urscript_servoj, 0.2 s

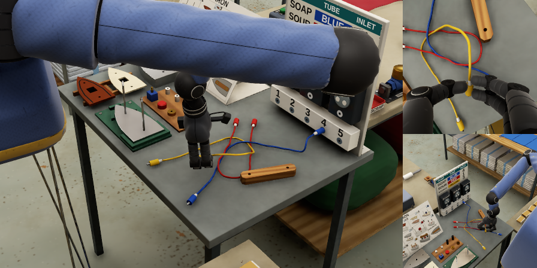R joints 81 29 -115 126 -65 -34 -56, 538 -56 876, 19 9 -98, -51 -84 -17, 5, tips 0 -16 159, 15 10 159, -15 14 161. Torso joints 859. Camera -26 -1113 1827, 38 72 -59, 89 -46 0
servoj([1.4192, 0.5079, -2.0060, 2.1916, -1.1373, -0.6013, -0.9830])
rq_move(246)
set_thumb([0.000, -0.016, 0.159])
set_index([0.015, 0.010, 0.159])
set_middle([-0.015, 0.014, 0.161])
set_torso([0.859])

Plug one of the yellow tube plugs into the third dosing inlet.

servoj([1.3984, 0.5353, -1.9813, 2.1763, -1.1024, -0.7120, -0.7518])
rq_move(255)
set_thumb([0.000, 0.001, 0.149])
set_index([0.015, -0.001, 0.153])
set_middle([-0.015, -0.003, 0.152])
